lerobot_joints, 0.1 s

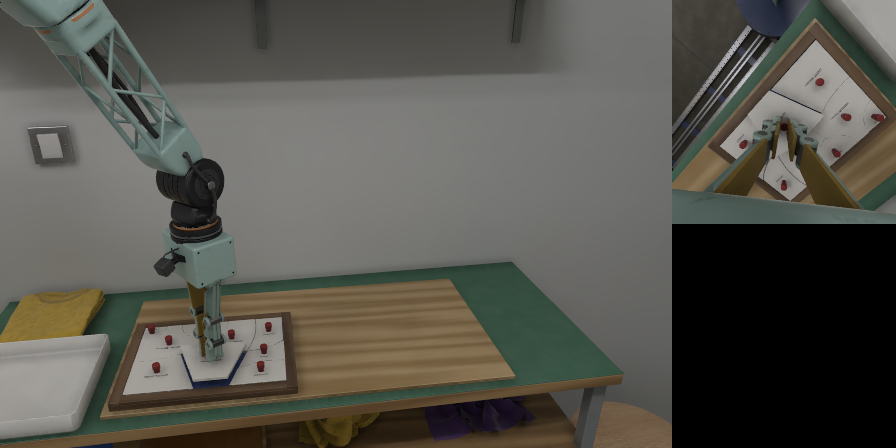R joints 45 28 121 0 31 11, 473 -445 72, 0 0 -100, 83 56 0, 13. Torso joints 12. Base. Camera -422 -568 691, 91 -13 -39, -14 -99 -1
{"j1.pos": 45.1, "j2.pos": 28.4, "j3.pos": 120.7, "j4.pos": -0.2, "j5.pos": 31.0, "j6.pos": 10.7, "grip.pos": 7, "t1.pos": 12.4, "forward.pos": 0.0, "left.pos": 0.0, "turn_left.pos": 0.0}

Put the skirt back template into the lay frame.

{"j1.pos": 45.1, "j2.pos": 29.3, "j3.pos": 121.2, "j4.pos": -0.2, "j5.pos": 29.5, "j6.pos": 10.8, "grip.pos": 0, "t1.pos": 12.4, "forward.pos": 0.1, "left.pos": -0.2, "turn_left.pos": 0.0}
